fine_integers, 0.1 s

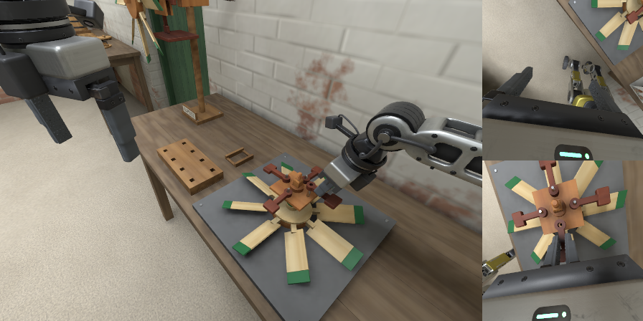R 504 -33 175, 18 29 -94, 86 -52 0, 11. L 278 294 376, 0 0 -100, 0 -100 0, 110. Base. Camera 120 29 537, 73 26 -63, 34 -94 0
50360,-3272,17523,-25588,-14448,-4535,1080,27764,29391,37632,-31415,15,-10,11000,0,0,0

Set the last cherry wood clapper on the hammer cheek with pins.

50503,-3333,17225,-25453,-14649,-4381,0,27785,29377,37631,-31414,15,-8,11000,-33,-1,0
